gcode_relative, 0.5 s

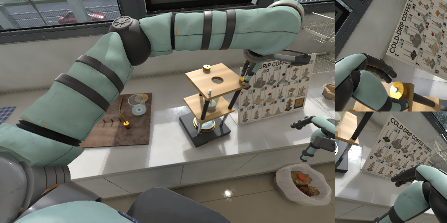R 398 -227 1053, 0 0 -100, 100 0 0, 81, tips 13 -10 103, 18 89 104, 3 90 105. L 557 -68 1107, 0 0 -100, -100 2 0, 40, tips 13 -13 104, 20 -65 105, 5 -66 105. Base. Head 22 45. Camera 123 29 1383, 58 27 -77, 37 -93 -4

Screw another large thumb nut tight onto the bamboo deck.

T1 G91 G1 X0.4 Y-0.1 Z-0.2
T2 G91 G1 X0.1 Y0.2 Z-4.9 A0.0 B0.0 C0.0 S38.3
T2 M100 (thumb) 0.7 -1.8 0.4
T2 M100 (index) 0.1 3.1 0.0
T2 M100 (middle) 0.0 2.5 0.5
